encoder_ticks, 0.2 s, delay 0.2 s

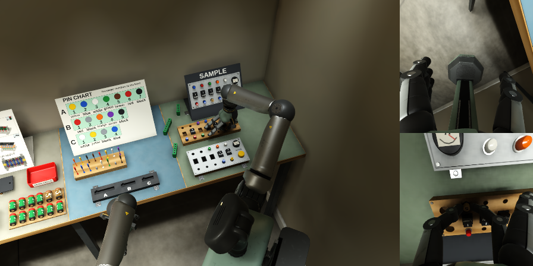R joints 13 124 -39 95 -61 31 48, 313 -676 892, 3 1 -100, 76 64 3, 11, tips 0 -15 145, 23 99 132, 0 14 147, -23 103 129. L joints 128 13 -112 102 -70 33 -92, 484 22 947, 0 0 -100, 0 -100 0, 126, tips 0 76 145, 23 -74 147, 0 -74 147, -23 -74 147. Torso joints 594. Base. Camera 4 425 2385, 23 -55 -80, -92 -38 0
2192,3455,1609,3133,1349,2404,2598,11,0,-15,145,23,99,132,0,14,147,-23,103,129,3499,2190,776,3205,1254,2426,1002,126,0,76,145,23,-74,147,0,-74,147,-23,-74,147,594,0,0,2048

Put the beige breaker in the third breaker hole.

2192,3467,1618,3132,1340,2417,2594,0,0,-2,139,23,98,133,0,-4,138,-23,97,134,3499,2191,776,3206,1254,2426,1003,126,0,76,145,23,-74,147,0,-74,147,-23,-74,147,594,0,0,2048
